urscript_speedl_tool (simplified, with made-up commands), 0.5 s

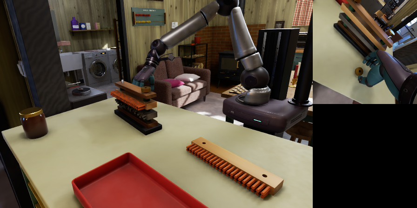R -59 288 875, 0 100 0, -67 0 -74, 45, tips 15 17 124, 22 77 125, 4 77 124, -13 76 122, -28 79 109. Base. Camera 1294, -1 35 94, 100 4 0

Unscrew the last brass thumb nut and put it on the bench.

speedl(in_tool([0.074, 0.070, -0.202, 0.00, 0.00, 0.43]), a=5)
rq_move(134)
set_thumb([0.000, 0.000, 0.000])
set_index([0.000, 0.000, 0.000])
set_middle([0.000, -0.001, 0.002])
set_ring([0.000, 0.000, 0.000])
set_little([0.000, 0.000, 0.000])
set_base([0.000, 0.000, 0.000])
